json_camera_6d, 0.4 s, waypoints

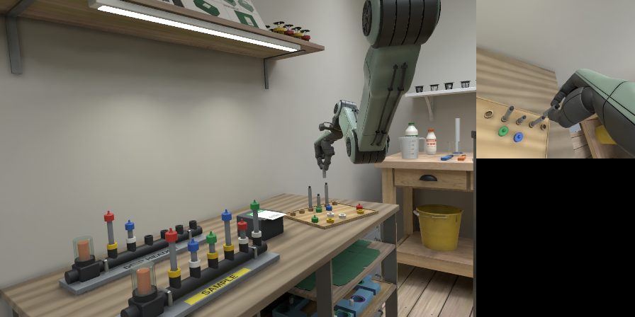R 361 30 1443, 5 99 15, -31 -13 94, 0, tips 19 42 148, 23 69 150, 8 53 78, -14 50 70. Base. Camera 378, -6 -99 -10
{"arm": {"position": [0.361, 0.030, 1.443], "rotation": [-0.951, 0.092, -0.296, -0.306, -0.133, 0.943], "gripper": 0.000, "thumb": [0.019, 0.042, 0.148], "index": [0.023, 0.069, 0.150], "middle": [0.008, 0.053, 0.078], "ring": [-0.014, 0.050, 0.070]}, "base": [0.000, 0.000, 0.000]}

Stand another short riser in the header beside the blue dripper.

{"arm": {"position": [0.278, 0.043, 1.387], "rotation": [-0.924, 0.100, -0.370, -0.380, -0.116, 0.918], "gripper": 0.000, "thumb": [0.022, 0.057, 0.143], "index": [0.025, 0.054, 0.144], "middle": [0.008, 0.054, 0.076], "ring": [-0.014, 0.050, 0.068]}, "base": [0.000, 0.000, 0.000]}
